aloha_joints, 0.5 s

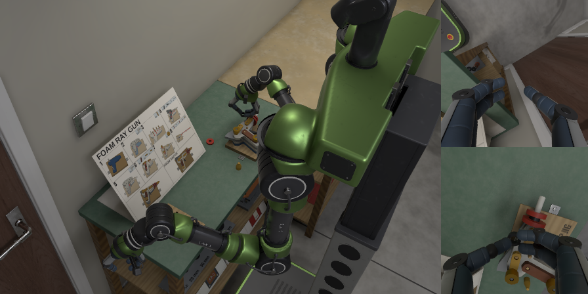R joints 25 -2 120 29 -85 139, 474 -339 91, 6 -1 -100, -93 -37 -6, 8, tips 0 -13 130, 12 12 131, -12 12 131. L joints 32 -8 131 -14 -71 -156, 419 459 136, 23 11 -97, 55 80 22, 30, tips 0 24 146, 12 -24 146, -12 -23 146. Torso joints 668. Base. Camera -106 829 1281, 34 -59 -73, -85 -53 3
[0.563, -0.143, 2.285, -0.242, -1.238, -2.731, 0.24, 0.000, 0.024, 0.146, 0.012, -0.024, 0.146, -0.012, -0.023, 0.146, 0.432, -0.037, 2.094, 0.508, -1.479, 2.422, 0.06, 0.000, -0.013, 0.130, 0.012, 0.012, 0.131, -0.012, 0.012, 0.131, 0.668, 0.000, 0.000, 0.000]

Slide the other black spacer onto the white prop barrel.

[0.561, -0.141, 2.282, -0.243, -1.238, -2.729, 0.24, 0.000, 0.024, 0.146, 0.012, -0.024, 0.147, -0.012, -0.023, 0.146, 0.454, -0.137, 2.159, 0.500, -1.434, 2.417, 0.00, 0.000, -0.010, 0.128, 0.012, 0.009, 0.130, -0.012, 0.009, 0.130, 0.668, 0.000, 0.000, 0.000]
